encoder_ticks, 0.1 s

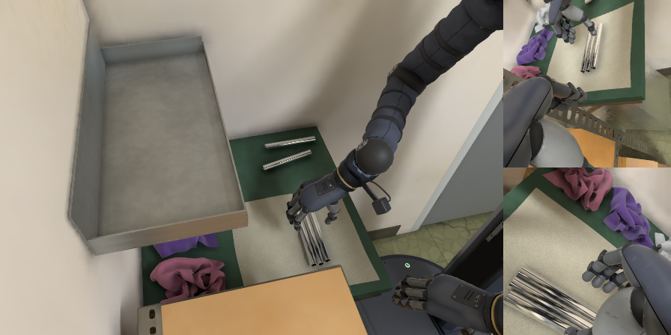R joints 7 24 -43 110 -7 -76 55, 446 -123 63, 0 0 -100, 99 -11 0, 57, tips 15 11 124, 20 83 125, 4 83 125, -12 83 122, -28 85 109. L joints 49 66 -89 130 47 -37 9, 340 152 143, 0 0 -100, -45 89 0, 96, tips 15 12 123, 21 -106 124, 4 -106 125, -13 -107 122, -28 -104 102. Torso joints 915. Camera 713 286 818, -18 -62 -76, -96 28 -1
2132,2323,1557,3300,1964,1185,2677,57,15,11,124,20,83,125,4,83,125,-12,83,122,-28,85,109,2602,2804,1039,3526,2580,1627,2155,96,15,12,123,21,-106,124,4,-106,125,-13,-107,122,-28,-104,102,915

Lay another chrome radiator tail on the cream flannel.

2117,2322,1582,3309,1949,1156,2709,54,15,14,124,20,81,125,4,82,125,-12,83,122,-28,84,109,2602,2804,1039,3526,2580,1627,2155,96,15,12,123,21,-106,124,4,-106,125,-13,-107,122,-28,-104,102,915
